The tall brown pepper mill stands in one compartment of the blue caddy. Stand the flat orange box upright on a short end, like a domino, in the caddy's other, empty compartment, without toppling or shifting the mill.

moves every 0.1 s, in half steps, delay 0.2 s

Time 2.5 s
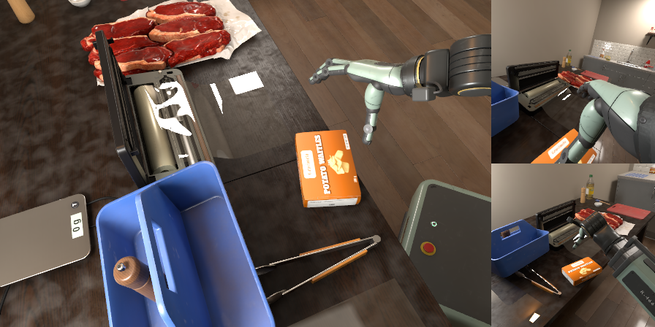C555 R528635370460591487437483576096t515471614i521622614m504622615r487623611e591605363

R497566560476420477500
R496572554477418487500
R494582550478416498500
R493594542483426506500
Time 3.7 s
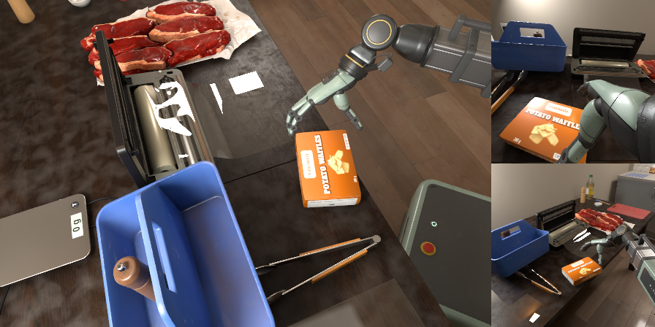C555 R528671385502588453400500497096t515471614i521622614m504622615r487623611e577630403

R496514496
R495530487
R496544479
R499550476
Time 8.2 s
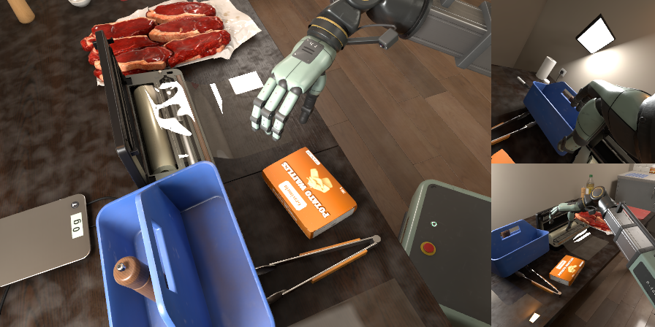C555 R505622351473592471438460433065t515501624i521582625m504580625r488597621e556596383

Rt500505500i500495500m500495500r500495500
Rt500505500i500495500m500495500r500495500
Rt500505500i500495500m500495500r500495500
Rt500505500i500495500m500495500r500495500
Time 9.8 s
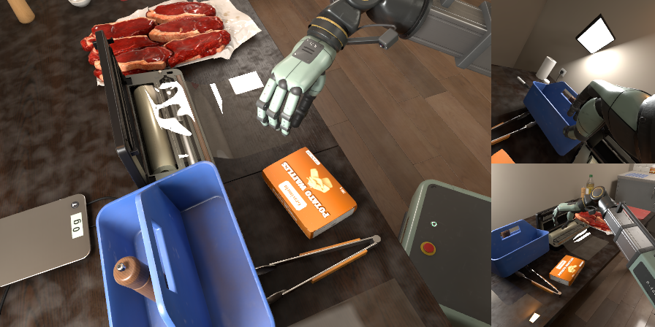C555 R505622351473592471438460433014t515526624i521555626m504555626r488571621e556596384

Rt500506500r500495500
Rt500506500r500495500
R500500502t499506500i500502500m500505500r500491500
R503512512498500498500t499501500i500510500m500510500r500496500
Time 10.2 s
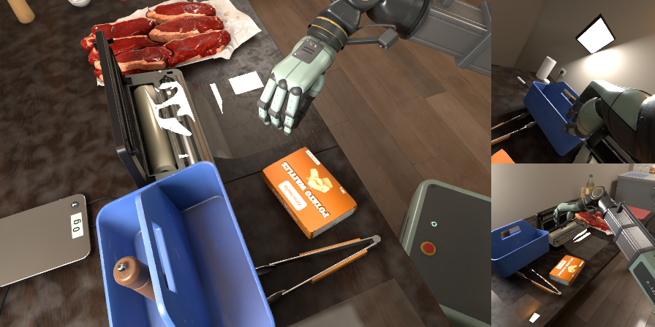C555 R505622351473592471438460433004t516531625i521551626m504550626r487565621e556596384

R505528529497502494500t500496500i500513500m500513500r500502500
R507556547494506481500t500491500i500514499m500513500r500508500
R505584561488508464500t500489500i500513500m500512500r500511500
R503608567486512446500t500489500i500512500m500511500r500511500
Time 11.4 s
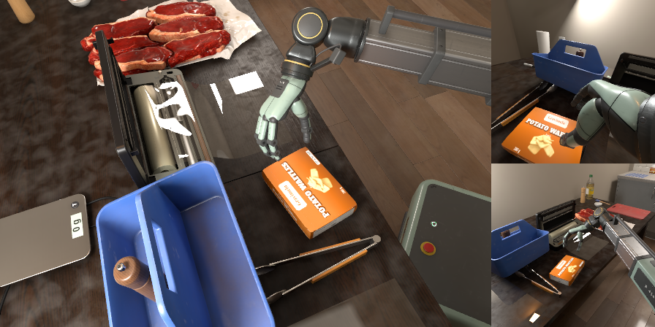C555 R508664369524588458415498447070t515504625i521590626m504590626r487590622e542626400

Rt500489498i500508499m500511499r500509500
Rt501490497i500510497m500511498r500511498
Rt500489495i500510495m500511496r500512496
Rt500488494i500512494m500511495r500511495
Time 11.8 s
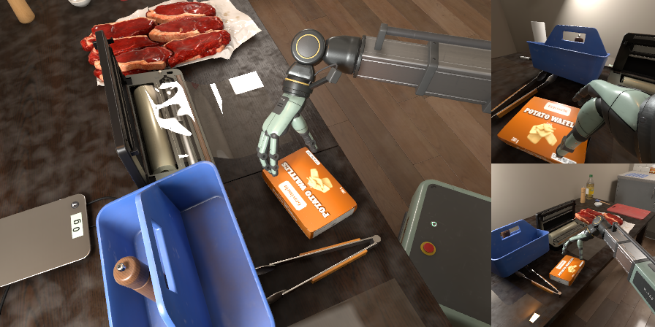C555 R509672369525588459414500449096t515489623i521604625m504605625r487605622e543630400

Rt500489493i500512492m500511493r501509494
Rt499490494i500511493m500510493r501508494
Rr500508495
Rt500496498
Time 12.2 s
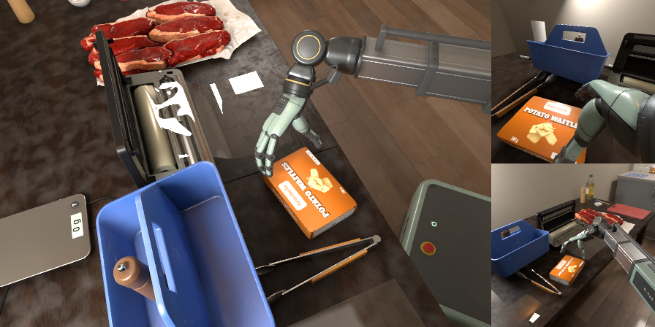C555 R509672368525588459414500449096t515475616i521619616m504619617r488618615e543630400

R500496502
Rt501499499
hold
hold
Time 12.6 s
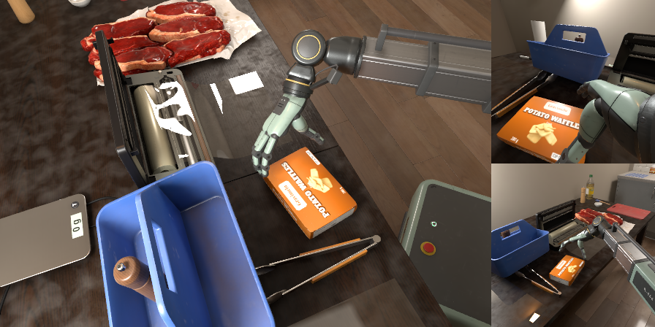C555 R509672369524588459414500448096t515472614i521622614m504622615r487623612e543630400

R505514492
R508530487
R512544479
R513550477
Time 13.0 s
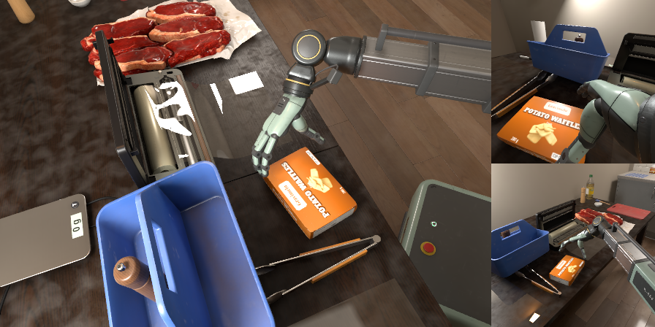C555 R510673368525588459414500449096t515471613i521622614m504622615r487623612e543631399

R515548477
R512546479t500502501i500497502m500498501r500497502
R512540481t500505503i500494504m500495503r500493504
R510532485i500494504m500495504
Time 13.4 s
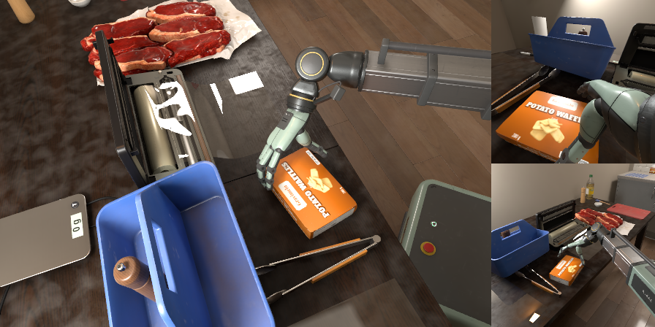C555 R512682364525588459414500448096t515472614i521620615m504622615r487622613e545638396

R507520491i500494504m500496504r500494504
Rt499498498i500495503m500496503r500496503
Rt499499499i500499500m500495503r500501500
Rm500494503r500500499
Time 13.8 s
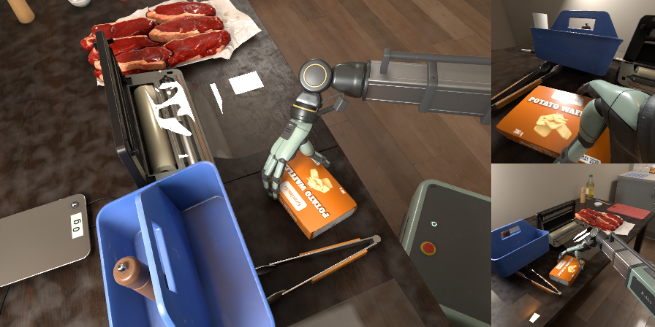C555 R513685362524588459414500448096t516473614i521616619m504616620r488618616e547641394

Rm500495503
Rt499505503i500496502m500499500r500497501
Rt499515507i500490504m500496500r500498501
Rt499524509i499485505m500493500r500497501
R500494500t499524508i499484505m500491501r500496502
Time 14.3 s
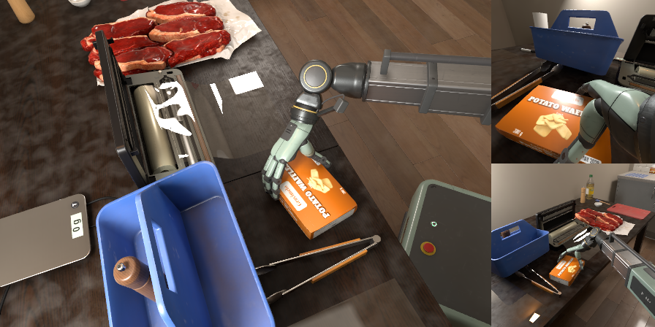C555 R513685362525588459414500448096t517474615i521615618m504614622r488618615e547641394

R500480500t499524507i499483506m500490502
R498456500i499483506m500490502
R498428500r500496502
R500426502i500483505m501490502
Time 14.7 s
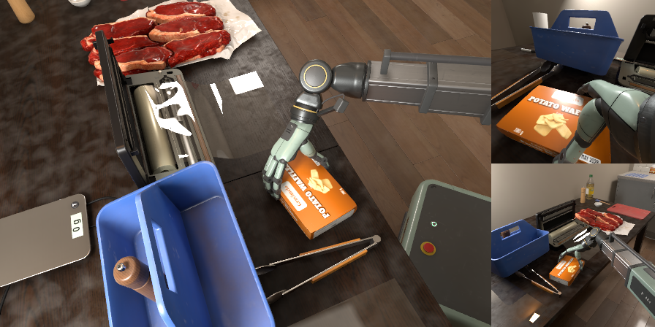C555 R513684362525588459414500448096t516479617i521613619m503612621r488616616e547640394

R500444502
hold
hold
Rt498520506m502490502r499496502
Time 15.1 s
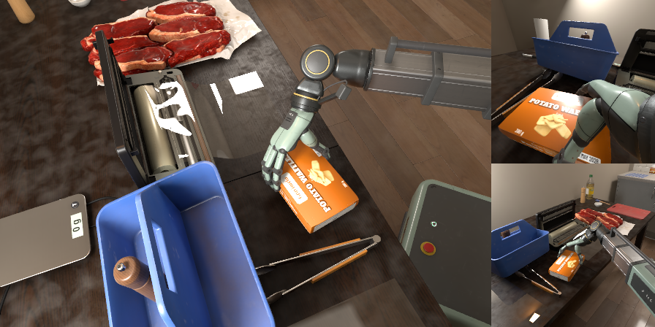C555 R513674362524588459414500449096t516479618i521613620m503612622r488615616e547632394

hold
R500494502
R500482502
R500466500
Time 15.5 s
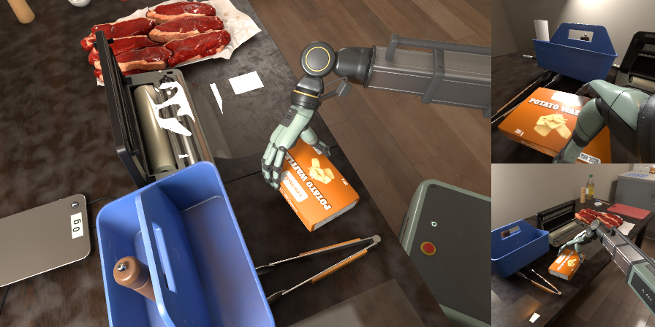C555 R513674362524588459414500449096t516478618i521612620m503612622r488615616e547632394

R498440500
R498414498
R494386495498494504500t499520506r499496502
R491366489495484508500
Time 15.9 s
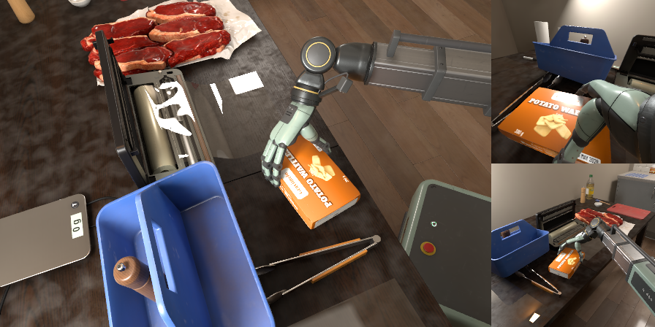C555 R513668362524588459414500449096t516478618i521612620m503612622r488615616e546626394

R482354478490470515500
R472352467490458521500
R459358449492454533500
R451370436499454544500
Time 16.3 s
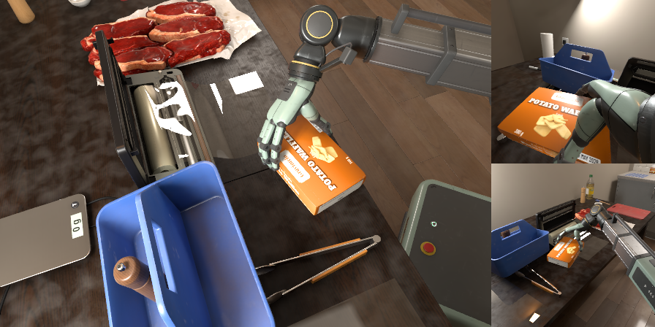C555 R511648359524588459420494441096t516478618i521612620m503611622r488615617e542609393

R448388426509460559500t499519506r499495502
R447406420519468568500
R447424420528474574500
R445438417532476574500
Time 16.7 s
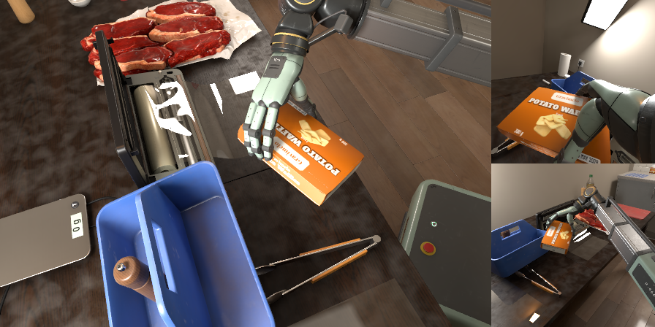C555 R503628349510593465441478423096t516478618i521612620m504611622r487614617e534593385

R443450417538478573500
R439460415540478571500
R437466414545480569500t498519505
R435474414549480566500
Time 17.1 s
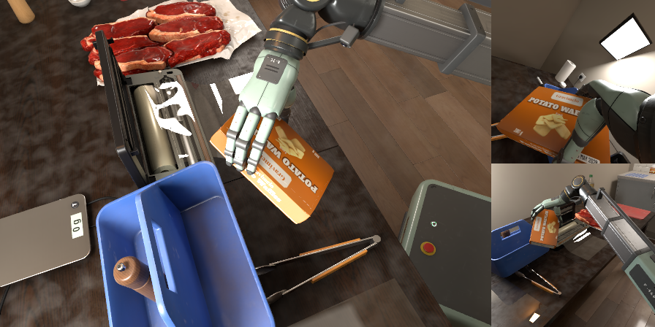C555 R492618336475595482463473411096t517477618i521612620m504611622r487613617e535585369

R430482410553480564500
R424490409556480559500t496517505i500483505
R419498411549482548500
R418504420540486535500
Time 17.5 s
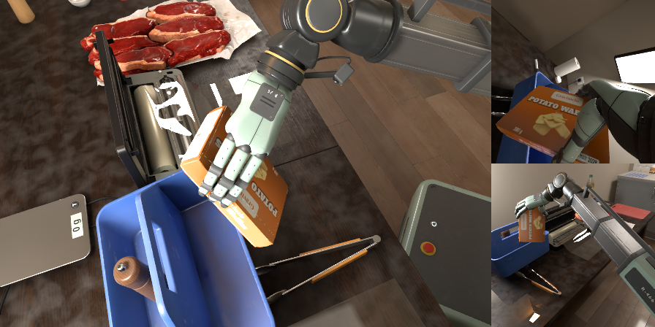C555 R480614323443582502481489402096t518478618i521612620m504611622r487613617e534583349

R428510438526492521500t494517505r500496502
R445512456
R468508476506498505500
R485502490
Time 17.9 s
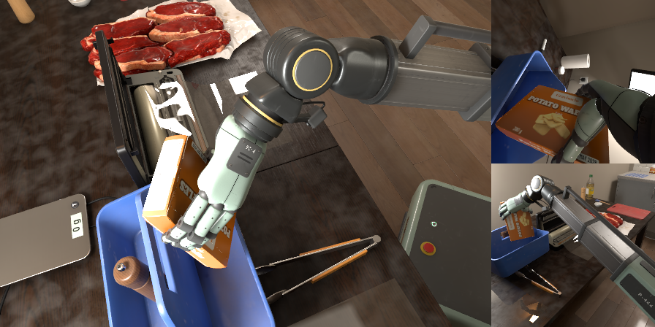C555 R466615310427567514489509401096t517478618i522612620m504611622r487613617e526584335

hold
hold
Rt494516505r500495502
hold
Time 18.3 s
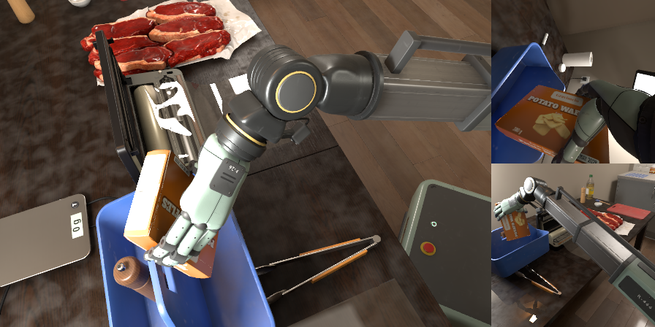C555 R464616308427566514489510401096t517477618i522612620m504611622r487613617e524585334

hold
R502496504
R501496506
hold
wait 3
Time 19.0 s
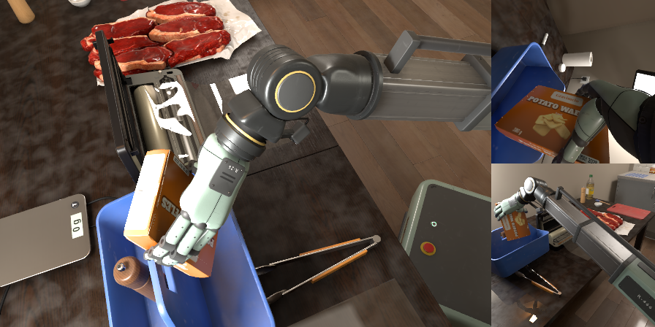C555 R464616309427567514489510401096t517477618i522612620m504611623r487613618e524585334

R506518503500500502500
R508544505500500504500
R511576505501498508500
R513596506501498512500
R515610506i499483505r501495502
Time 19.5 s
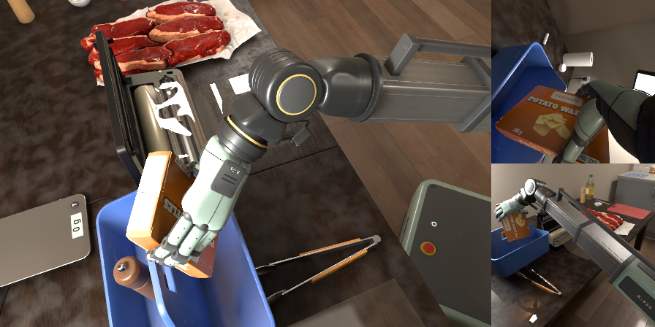C555 R464622309426565514489509401096t517477618i522612620m504611623r487613618e526590334

R515614506499500508500
R511606505
R509592505
R508570503
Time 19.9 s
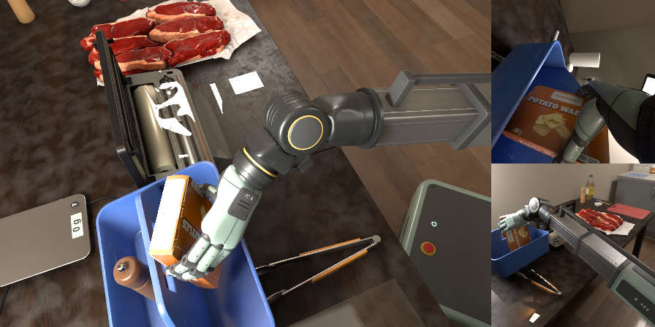C555 R466640309422561514489509401096t517477618i522612620m504611623r488613618e530608335

R506552503
R504536502
R502526502
hold
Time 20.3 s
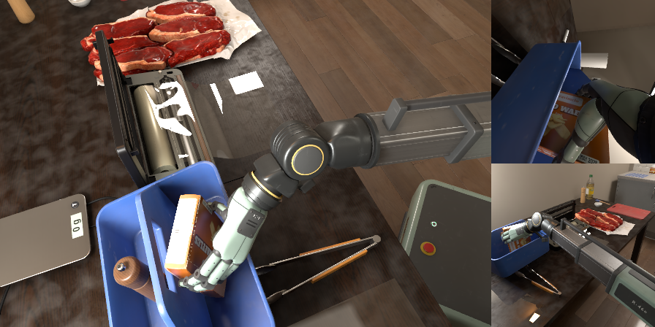C555 R467650309422561514489509401096t517477618i522612620m505611623r488613618e531617335

hold
hold
R502500502t499514505i500487504m500493501r500496502
Rt499504502i500496502m500498501r500499501
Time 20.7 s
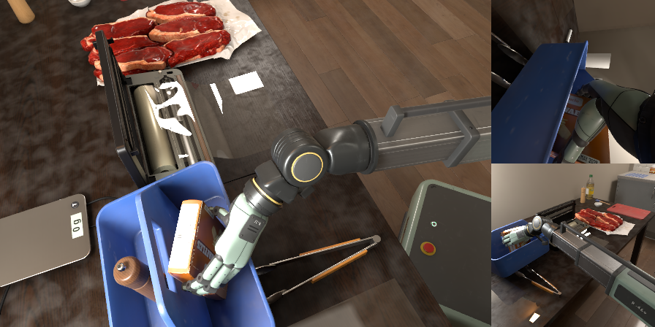C555 R467652309422561514489509401096t515476617i522613620m504612623r488615617e531619335

Rt500499500i500501500m500501500r500500499
Rt500500499
Rt500500499i500499500m500500499r500500499
Rt500500499i500499500m500500499
Rt497498498i500501498m500502497r500502499
R500498502t498495496i500506495m500508493r500507496
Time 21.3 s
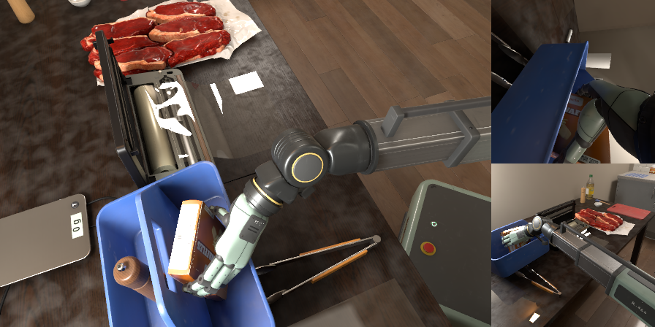C555 R467653309422561514489509401096t516474616i522616619m504614621r488616615e531619335

Rt498492493i500511491m500512490r500507495
Rt500493492i499511491m500512491r500511492
Rt501497496i499506495m500507495r500507495
Rt501500500i500502499m500502499r500504497
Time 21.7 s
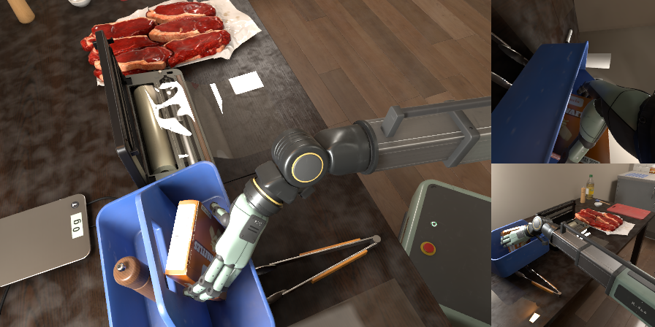C555 R467653309422561514489509401096t514466609i521625611m504625612r488624610e531619335

R502496502i500500501
R510486501
R520472498
R539448496
R553426492
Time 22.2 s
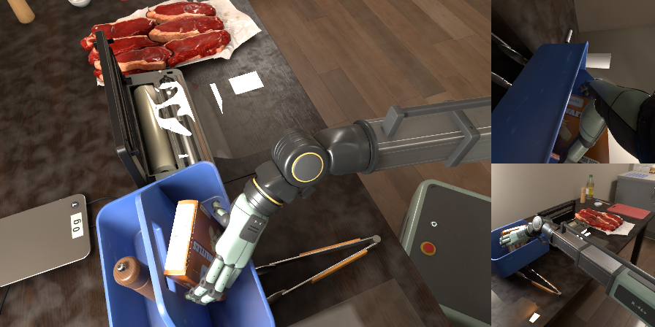C555 R468651309422561514489509401096t515466609i521627610m504627611r488628607e532618335

R565402491
R570388490
R568382489
R561386491
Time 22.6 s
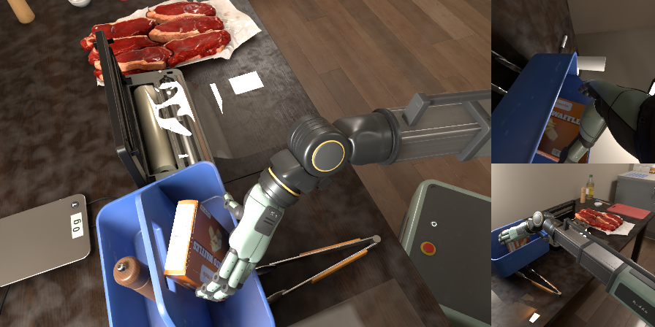C555 R476640308422561514489509401096t515466609i521627610m504627611r488628607e541607334

R549404493
R537426496
R520456498
R510478501
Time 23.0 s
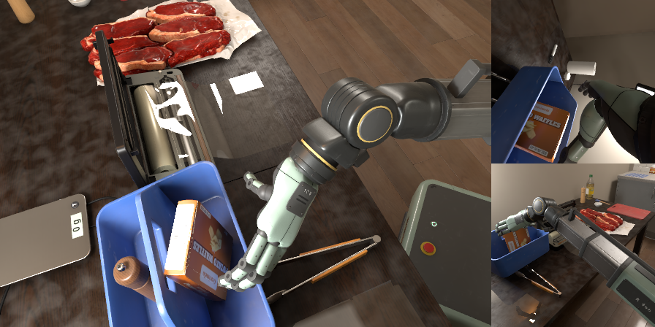C555 R486621306422561514489509401096t515466609i521627610m504627611r488628607e549593333

hold
hold
hold
hold
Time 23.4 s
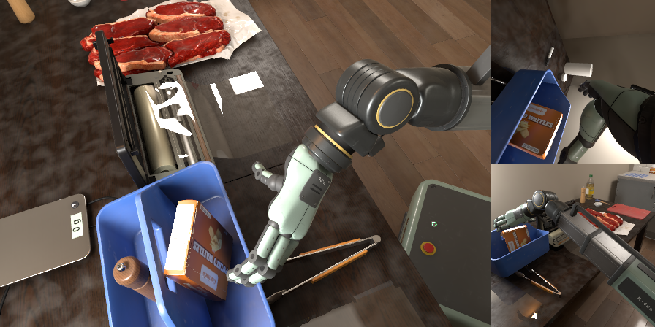C555 R488619306422561514489509401096t515466609i521627610m504627611r488628607e550591333

hold
hold
R498498502
hold
hold
R500500502
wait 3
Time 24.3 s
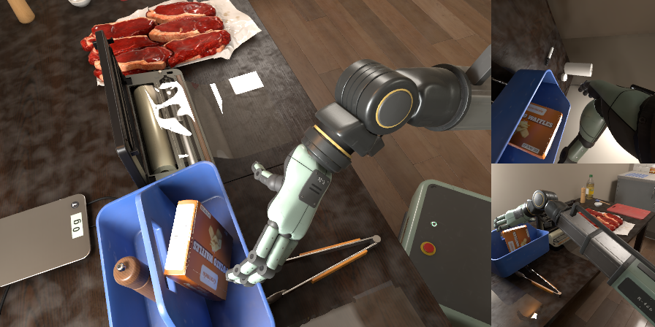C555 R487619306422561514489509401096t515466609i521627610m504627611r488628607e550591333

hold
hold
hold
hold
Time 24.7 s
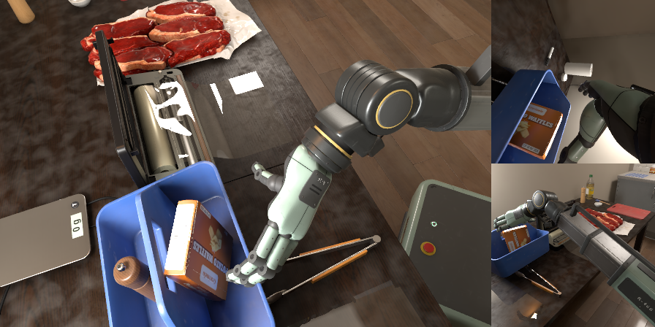C555 R487619306422561514489509401096t515466609i521627610m504627611r488628607e550591333

hold
hold
hold
hold
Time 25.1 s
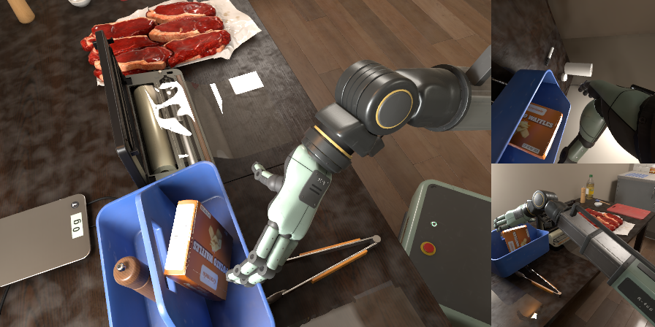C555 R487619306422561514489509401096t515466609i521627610m504627611r488628607e550591333

done
